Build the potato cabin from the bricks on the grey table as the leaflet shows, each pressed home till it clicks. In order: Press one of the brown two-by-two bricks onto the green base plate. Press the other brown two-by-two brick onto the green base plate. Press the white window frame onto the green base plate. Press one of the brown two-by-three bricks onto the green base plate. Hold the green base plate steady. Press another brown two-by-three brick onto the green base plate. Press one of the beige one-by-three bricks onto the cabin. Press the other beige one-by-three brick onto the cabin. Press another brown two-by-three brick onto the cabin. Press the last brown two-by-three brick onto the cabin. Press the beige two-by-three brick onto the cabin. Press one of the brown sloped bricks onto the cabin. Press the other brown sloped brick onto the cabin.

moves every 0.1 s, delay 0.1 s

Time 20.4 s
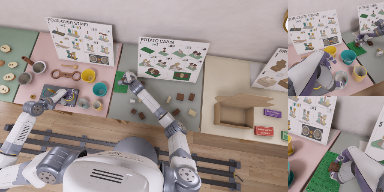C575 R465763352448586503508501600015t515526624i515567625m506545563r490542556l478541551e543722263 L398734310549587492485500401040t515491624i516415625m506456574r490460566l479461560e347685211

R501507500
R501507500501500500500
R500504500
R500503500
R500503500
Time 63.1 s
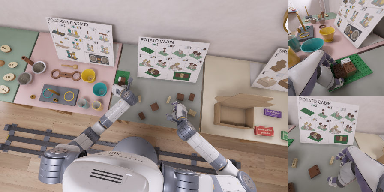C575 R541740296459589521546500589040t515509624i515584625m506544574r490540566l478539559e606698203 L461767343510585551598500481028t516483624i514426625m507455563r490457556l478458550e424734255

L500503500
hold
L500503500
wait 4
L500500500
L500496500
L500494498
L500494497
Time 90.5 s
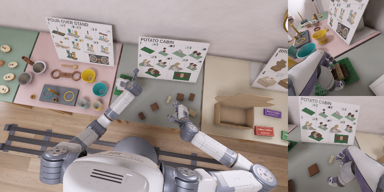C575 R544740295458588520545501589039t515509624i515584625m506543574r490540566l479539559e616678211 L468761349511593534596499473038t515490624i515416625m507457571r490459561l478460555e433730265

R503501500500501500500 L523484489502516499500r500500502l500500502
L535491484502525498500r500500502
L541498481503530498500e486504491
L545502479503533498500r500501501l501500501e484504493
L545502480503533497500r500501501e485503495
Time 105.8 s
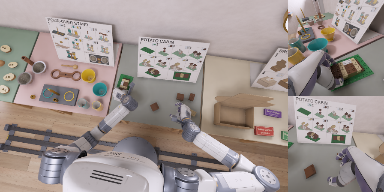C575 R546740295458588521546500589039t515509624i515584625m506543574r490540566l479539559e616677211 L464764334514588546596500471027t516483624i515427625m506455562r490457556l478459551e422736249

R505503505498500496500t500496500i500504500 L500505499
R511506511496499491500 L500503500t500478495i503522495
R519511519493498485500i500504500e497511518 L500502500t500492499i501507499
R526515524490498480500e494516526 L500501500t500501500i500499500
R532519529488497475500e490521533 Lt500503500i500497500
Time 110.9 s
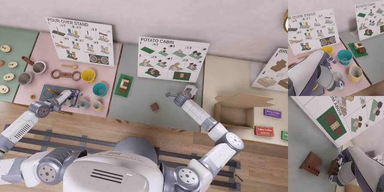C575 R576763326542590487530500595028t515515624i515573625m506543571r490540563l479540557e600697246 L403736309549587492484500401039t515490624i515415625m506457574r490460566l478461559e340667220

R446492514500477500500m500500497r500500497l501501498
R442496515500475500500m500500497l500500498e487503518
R442497515500475500500m500500497r500500497l500500498
R442496515500475500500
R442497515499475501500m500500497r500501497l500501498
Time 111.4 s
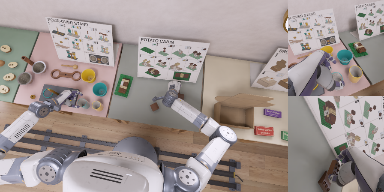C575 R548760334544590505488500599027t515516624i515573625m506543567r490540559l479540554e593700255 L403736309549587492484500401039t515490624i515415625m506457574r490460566l478461559e340667220

R442496515500474501500e482500522
R442496516500474500500e481498523
R443497515500475500500m500501498r500501498l500501498e480498524
R443497515500475501500e478498524
R443496515500475501500e477495524
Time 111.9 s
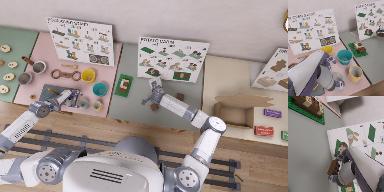C575 R517758342537590524445501584028t515516624i515573625m506544563r490541556l478542551e582699267 L403736309549587492484500401039t515490624i515415625m506457574r490460566l478461559e340667220

R443495516500475501500m500501499r500502499e475493525
R444496515500475500500e473491526
R444496516500474500500e470489526
R444496516500475501500e468486526
R444496516500475501500e465483526
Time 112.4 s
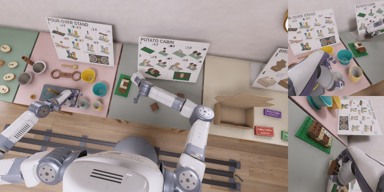C575 R488756351523590537414501551028t515516624i515573625m506545562r490543555l478542551e567694280 L403736309549587492484500401039t515490624i515415625m506457574r490460566l478461559e340667220

R451499514500478501500e465484523
R459503512500482501500
R475509507500489501500
R490512503
R500511500500499500500
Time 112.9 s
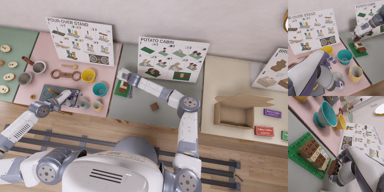C575 R470758356512590542404500528028t515516624i515573625m506545562r490543555l478542551e553690287 L403736309549587492484500401039t515490624i515415625m506457574r490460566l478461559e340667220

hold
hold
hold
R498501497
R496503495500500501500
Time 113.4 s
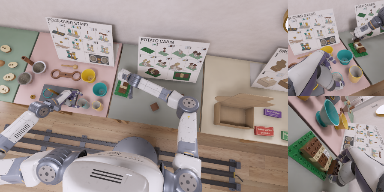C575 R470760356512590542404500527028t515516624i515573625m506545562r490543555l478542551e553691287 L403736309549587492484500401039t515490624i515415625m506457574r490460566l478461559e340667220

R496504493
R496503494
R499503496500501500500
R501503499
R502504500
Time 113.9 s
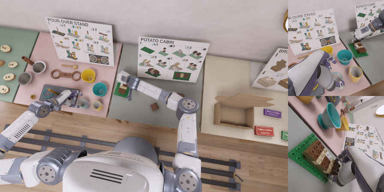C575 R469761353512590542404499528028t515516624i515573625m506545562r490543555l478542551e553693286 L403736309549587492484500401039t515490624i515415625m506457574r490460566l478461559e340667220

R500503500
R498502500
R497502501
hold
R500501500
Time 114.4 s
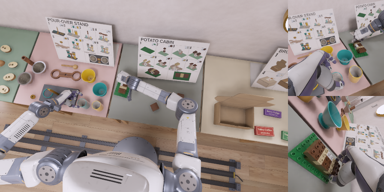C575 R468762354512590542404499528029t515515624i515572625m506545562r490543555l478542551e552693286 L403736309549587492484500401039t515490624i515415625m506457574r490460566l478461559e340667220

R501501499
R501502500
hold
hold
R501504500t501520497i503481496
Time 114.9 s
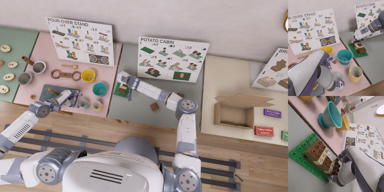C575 R468762353512590542404499528028t514516624i514573625m506545562r490543555l478542551e552693286 L403736309549587492484500401039t515490624i515415625m506457574r490460566l478461559e340667220

R501507500t502528494i504473492m500500501
R501509499t502529493i504472491
R501510499t504530493i505471491
hold
hold
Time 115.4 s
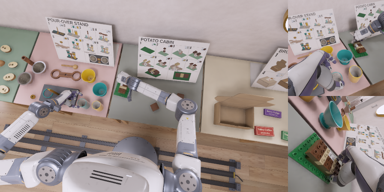C575 R468764353511590543404499528028t513516624i515572625m506545563r490543555l478542551e552694285 L403736309549587492484500401039t515490624i515415625m506457574r490460566l478461559e340667220

R501505500
R501503500t503523495i502478494
R501502500t501508499i501492499
R501502500t500499500i500501500
R501501500t500497500i501503500
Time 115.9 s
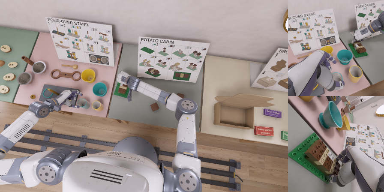C575 R468763353511590542404499528029t514515624i515573625m506545563r490543555l478542551e552694285 L403736309549587492484500401039t515490624i515415625m506457574r490460566l478461559e340667220

Rt500495500i500505500
Rt501493500i500509500m500499505r500498504l500499504
R500498500t501496500m500500506l500499503
R499491500t501499500m500500506r500498507l501498506
R501484499t501497500i500505500m500500505r500500504l500500503
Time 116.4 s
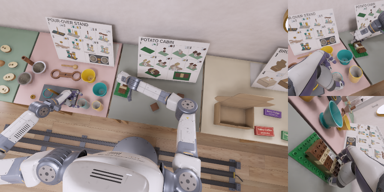C575 R468762353512590542404500528040t514509624i516583625m506545569r490541560l478540554e552693286 L403736309549587492484500401039t515490624i515415625m506457574r490460566l478461559e340667220

R512482494i500505500m500499505r500500503l500500503
R527485487500501500500r500500502l500500502e533492494
R541491480500502500500e544495487
R549498475500503500500t500499500r500500502e550498479
R553502472500503500500r500500502l501500501
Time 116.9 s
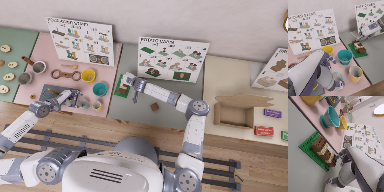C575 R483756346513590542405499530045t515506624i516588625m506544574r490541564l478540558e570691281 L403736309549587492484500401039t515490624i515415625m506457574r490460566l478461559e340667220

R553502472500503500500
R553502473r500499501
R553503473499503500500l500499501
R552502473499503500500
R553503473499503500500
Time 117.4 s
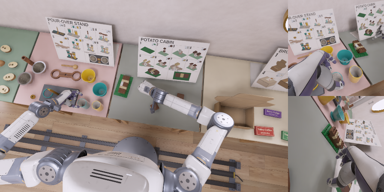C575 R511757332515590542406499535046t515505624i516588625m506544574r490540566l479539560e593689263 L403736309549587492484500401039t515490624i515415625m506457574r490460566l478461559e340667220

R552502473500502499500
R553502473500503499500
R553502472499503500500
R553503473499503500500
R552503473500502500500
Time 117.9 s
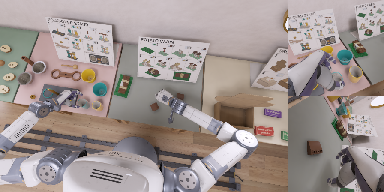C575 R538758318517590541408500539046t515505624i516588625m506544574r490540566l479539560e610680242 L403736309549587492484500401039t515490624i515415625m506457574r490460566l478461559e340667220

R552502473500502500500
R553502473499503500500
R553502473499503500500
R552502473500503500500
R550502474500503499500
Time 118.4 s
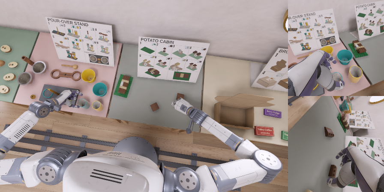C575 R565759304519590540410500544046t515505624i516588625m506544574r490540566l479539560e618667223 L403736309549587492484500401039t515490624i515415625m506457574r490460566l478461559e340667220

R536502481
R522501489
R513501494
R513501494499501500500e501490499 Le499500500
R513501494
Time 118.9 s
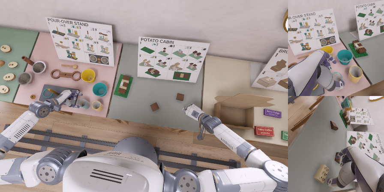C575 R577760297520590539411500545046t515505624i516588625m506544574r490540566l479539560e620660217 L403736309549587492484500401039t515490624i515415625m506457574r490460566l478461559e340667220

R513500494500501500500 L500500500
R513501493e500501487 Le500499500
R514500493
R510500495
hold
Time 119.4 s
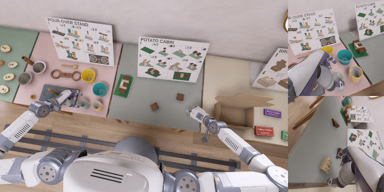C575 R584760294521590539412501547046t515505624i516588625m506544574r490540566l479539560e620660212 L403736309549587492484500401039t515490624i515415625m506457574r490460566l478461559e340667220

hold
hold
hold
R497505502500501500500
R494511503t500505500i500496500
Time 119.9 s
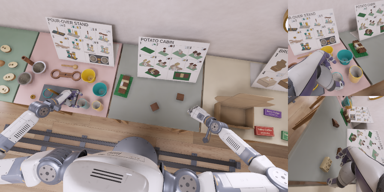C575 R584760294521590539412500547046t515505624i516588625m506544574r490540566l479539560e620660212 L403736309549587492484500401039t515490624i515415625m506457574r490460566l478461559e340667220

R492517504i500494500l500500499
R494519503500501501500i500496500l501500500
R497513502t500505500i500494500
Rt500501500i500501500
hold
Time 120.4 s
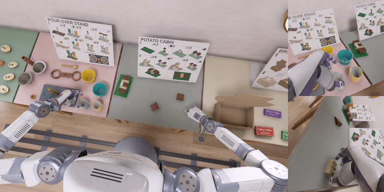C575 R581767296521590538412500548036t515512624i516581625m506544574r490540566l479539560e619664217 L403736309549587492484500401039t515490624i515415625m506457574r490460566l478461559e340667220

Rt500498500e499505495
hold
Re499506493
hold
Re499506493
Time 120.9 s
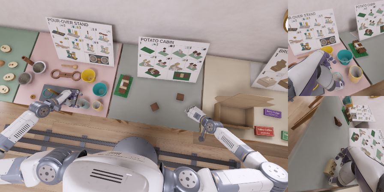C575 R581767296520590538412499548039t515510624i516584625m506544574r490540566l479539560e619666215 L403736309549587492484500401039t515490624i515415625m506457574r490460566l478461559e340666220

R500499501
Re499507493
hold
Re499506492
Re498508492
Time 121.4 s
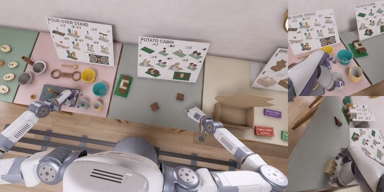C575 R581767296520590539412499548039t515510624i516584625m506544574r490540566l479539560e618669212 L403736309549587492484500401039t515490624i515415625m506457574r490460566l478461559e340667220

hold
R500502500t500506500i500494500e498508495
R500506501
R500510499
Rt500504500i499495500
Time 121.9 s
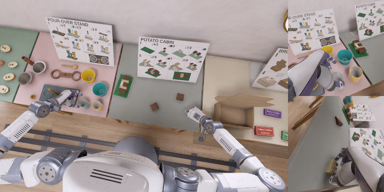C575 R581769296520590539412499548031t515515624i516578625m506544574r490540566l479539560e617673210 L403736309549587492484500401039t515490624i515415625m506457574r490460566l478461559e340666220

R500502500t500503500i499495500
Rt500503500
hold
Rt501509499i502491499m500500498r500501498l500500498
R500497500t501515498i502486498m500500497r500500497l500500497
R500490500i502485497m500500497
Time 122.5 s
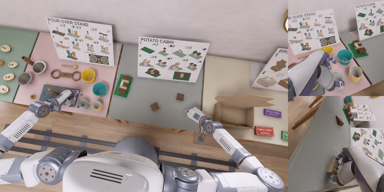C575 R581769296520590539412499548028t515517624i515575625m506544573r490540565l479539559e617673210 L403736309549587492484500401039t515490624i515415625m506457574r490460566l478461559e340666220

R493485503500499500500t501517497i502484497m500500497r500500497l501500497
R478485509500498499500m500500497r500500497
R462490514500497500500i501484497m500500497l501501498
R453492519500497500500m500500497r499500497l500500498
R448494521500497500500
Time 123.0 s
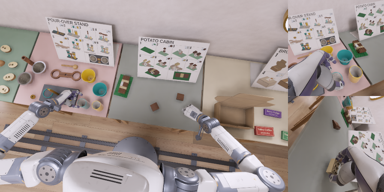C575 R571763300519590539411500545027t515518624i515575625m506544568r491540561l480539555e616677212 L403736309549587492484500401039t515490624i515415625m506457574r490460566l478461559e340666220

R446494522500497500500m500500497r500501497l500500498
R445494522500496500500
R444493522500496500500m500500497r500501498
R445493522501496500500m500501498r499501499l500501499
R445494522500496500500
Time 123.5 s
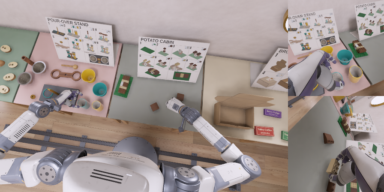C575 R543760311517590540408500539027t515518624i515575625m506544564r490541557l479539552e607697225 L403736309549587492484500401039t515490624i515415625m506457574r490460566l478461559e340666220

R444494521500496500500
R444493522500496500500r500501499l500501499
R445494521500496500500
R445494521500496500500
R446494521501496500500
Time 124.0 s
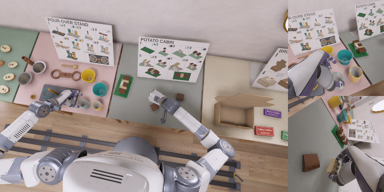C575 R514757322514590541406500533027t515518624i515575625m506545563r490542556l478541551e589711243 L403736309549587492484500401039t515490624i515415625m506457574r490460566l478461559e340666220

R445493522501496500500
R445494522500496500500
R445494521500496501500
R447494520500496501500
R454494518500497500500
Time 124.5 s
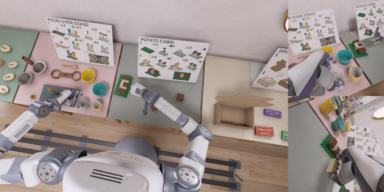C575 R486754333511590542403500526027t515518624i515575625m506545563r490542556l478541551e567716260 L403736309549587492484500401039t515490624i515415625m506457574r490460566l478461559e340666220

R464497514501498500500
R478504508501498500500
R491508503
hold
hold
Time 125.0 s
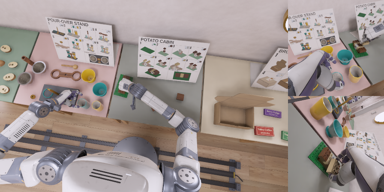C575 R473755338510590543403500523027t515518624i515575625m506545563r490542556l478541551e557716266 L403736309549587492484500401039t515490624i515415625m506457574r490460566l478461559e340666220

hold
hold
R496500503500501500500
R492500507500502500500t500516497r500501499l500501500
R487499510500502500500
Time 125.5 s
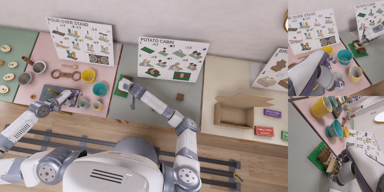C575 R471755339510590543403499524027t515518624i515575625m506545563r490542556l478541551e555716266 L403736309549587492484500401039t515490624i515415625m506457574r490460566l478461559e340666220

R485500512499503500500
R486500511
R490499508500502500500
hold
R498500501
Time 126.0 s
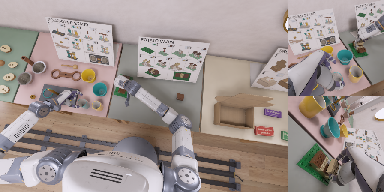C575 R465755344512590542404500527027t514518624i515575625m506545563r490543556l478542551e548715269 L403736309549587492484500401039t515490624i515415625m506457574r490460566l478461559e340666220

hold
R500500500
hold
R501502499
R502505499501501500500
R503506499
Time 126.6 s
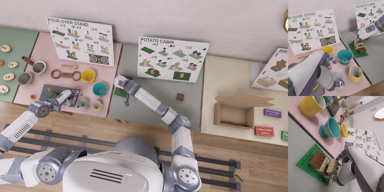C575 R466756343512590542404500528027t514518624i515575625m506545563r490543556l478542551e549716269 L403736309549587492484500401039t515490624i515415625m506457574r490460566l478461559e340666220

R502505499500501500500
R501503499
R500503500
R499502500
R497502501
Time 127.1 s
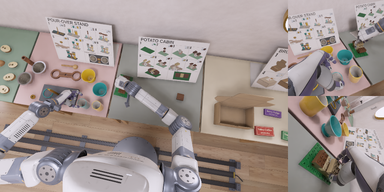C575 R466757343512590542404500529027t514518624i514575625m506545563r490543556l478542551e549716268 L403736309549587492484500401039t515490624i515415625m506457574r490460566l478461559e340666220

hold
R500502500
R502502500
hold
R501502500
hold
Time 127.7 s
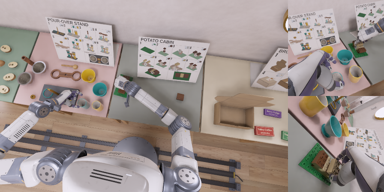C575 R466758343512590542404499529027t514518624i514575625m506545563r490543556l478542551e548716268 L403736309549587492484500401039t515490624i515415625m506457574r490460566l478461559e340666220

hold
R501505500t503527493i504472492m500500501r500500501l501499501
R501508501t505541486i507460484
R501511500t505544484i507457482
R502513501t506545483i508457482m500500499
R502515501l500501499
R502516501i508456481r500501499
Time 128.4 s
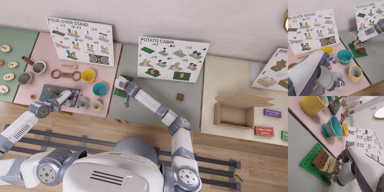C575 R466759343512589543404499529026t513519624i514574625m506545563r490543557l478541552e548717268 L404736308549587492484500401039t515490624i515415625m506457574r490460566l478461559e340666220

R503515500i508457482
R504515500
hold
R503514500
hold
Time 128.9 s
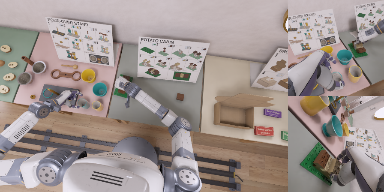C575 R466759343512589544404498529025t512520624i514576625m506545563r490543556l478542551e548717267 L403736308549587492484500401039t515490624i515415625m506457574r490460566l478461559e340666220

hold
R501509501 Lt500504500i500496500
R501505501t505533490i506465489
R500503501t502512498i502487498
R500502501t500499500i500501500
R500502501t499497500i499503500
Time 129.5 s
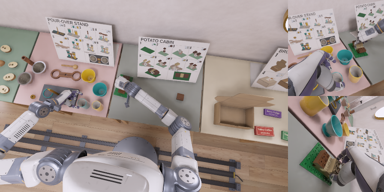C575 R466759343512590543404499529027t513518624i514576625m506545563r490543556l478542551e548717268 L403736309549587492484500401045t515494624i515412625m506457574r490460566l478461559e340666220

Rt499496500i500505500
R500501501t501490500i501510500m500499505r500498503l500498503
R500498500t502492500i501508500m500499506r500499503l500499503
R500491500t502496500i501502500m500500507r500498506l500499504
R502484499500501500500t502499500i501499500m500500506r500499503l500499502 L501500500
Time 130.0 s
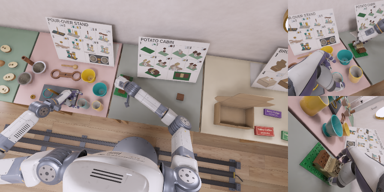C575 R466758343512590542404500529041t514509624i514586625m506544569r490542559l478541554e548717268 L403736309549587492484500401045t515494624i515412625m506457574r490460566l478461559e340666220

R510480494498507502500m500500505l501497504 L508502499500499500500e501506501
R521480488494513505500r500500502l501498503 L518504499500498500500e501509504
R532485482491520508500m500500502l501499503 L531507498500496500500e500507514
R539490479490524509500 L541508498500494500500
R538494479490524509500r500500502 L545509497500493500500e504522520
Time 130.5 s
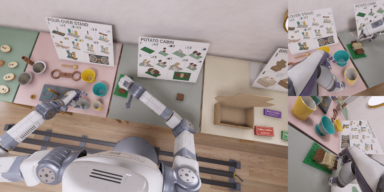C575 R478750336512595529415495552040t515509624i515584625m506544574r490541563l479538558e556720261 L415739308549587494489499401045t515494624i515412625m506457574r490460566l478461559e340670225

R536495480490522508500l500501501 L544509498501493499500e509535515
R534495481491522508500r500500502 L543510498501493499500
R537495479490524508500 L549511498500492500500
R543494476489527510500r500499501 L558512497500492500500
R546494474490528511500 L563512497500492500500
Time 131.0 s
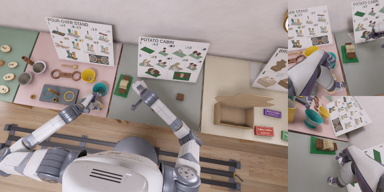C575 R497747325504600508445496584040t515509624i515584625m506544574r490541565l479539559e565725246 L440744307550587501503500400045t515494624i515412625m506457574r490460566l478461559e353701227

R548494473492528512500 L563512497500491500500
R548494473495528514500 L562512497500491500500
R547494473498528515500 L560512496501491500500
R546495472500528516500 L560513496501491500500e572538495
R547495470500528516500 L562513496500491500500e571529496
